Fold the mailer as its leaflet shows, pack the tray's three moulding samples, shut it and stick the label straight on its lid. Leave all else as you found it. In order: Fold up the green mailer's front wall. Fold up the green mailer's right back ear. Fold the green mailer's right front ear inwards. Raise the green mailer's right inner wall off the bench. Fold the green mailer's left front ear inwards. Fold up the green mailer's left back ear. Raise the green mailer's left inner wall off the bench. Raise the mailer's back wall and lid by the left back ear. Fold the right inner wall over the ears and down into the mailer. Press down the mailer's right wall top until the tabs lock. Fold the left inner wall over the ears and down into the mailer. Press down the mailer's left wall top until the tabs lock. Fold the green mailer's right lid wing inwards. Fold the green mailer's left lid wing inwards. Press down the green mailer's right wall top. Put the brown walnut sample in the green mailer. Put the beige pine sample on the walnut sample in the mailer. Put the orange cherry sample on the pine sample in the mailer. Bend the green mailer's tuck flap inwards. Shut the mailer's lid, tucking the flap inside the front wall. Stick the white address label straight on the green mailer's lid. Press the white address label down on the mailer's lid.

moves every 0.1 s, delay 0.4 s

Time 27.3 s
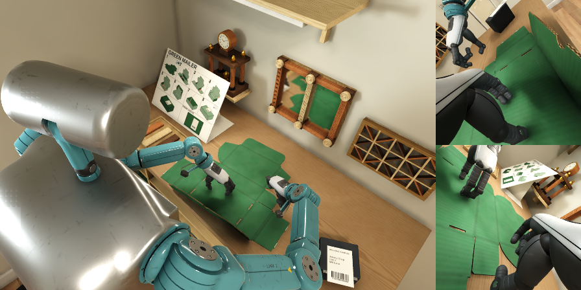C547 R552738410499598520457481588029t516516607i516577608m506544574e542675317 L499744421501600501406500533055t515490624i520420625m505420625e409692412

R493497505506500504500
R497490502511499508500
R497486503510499506500
R495484504506500503500t502502499
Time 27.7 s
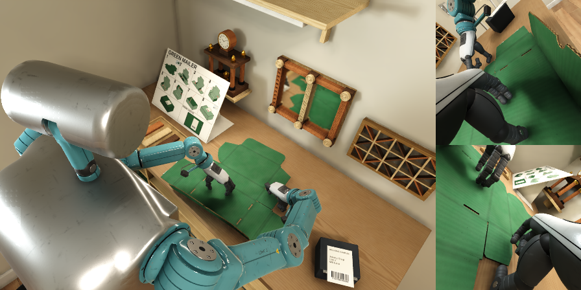C547 R552748412497598521448481583029t516516607i516577608m506544574e535676330 L499744421501600501406500533055t515490624i521419625m504420625e409692412

R492483506t502503499
R489481509
R485481512t502503499
R481483514t502503499
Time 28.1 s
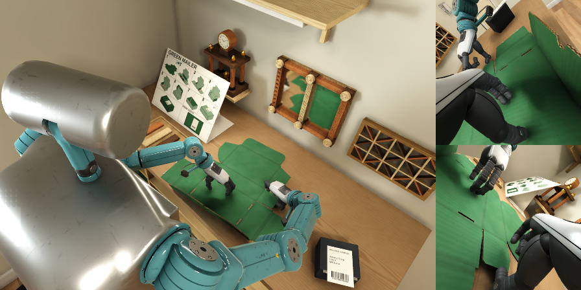C547 R551745413491595531449468580031t515514608i516577608m506544574e535677327 L499744421501600501406500533056t515491624i521419625m504421625e409692412

R477488517t502503499
R475496519t502502499
R475505519499500500500e494501511
R476513518498500500500t501498501
